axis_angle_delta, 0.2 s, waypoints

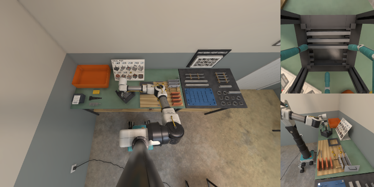R 540 164 874, 10 10 -99, -19 98 7, 110, tips 0 -66 199, 58 36 199, -43 25 200. Base. Camera 37 -7 1974, 39 -2 -92, -7 -100 0

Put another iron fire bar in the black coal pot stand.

position: 0.0 0.0 0.1; gripper: 11.2; thumb: 0.0 0.0 0.0; index: 0.1 -0.1 0.0; middle: -0.2 0.1 0.0
base: 0.0 0.0 0.0
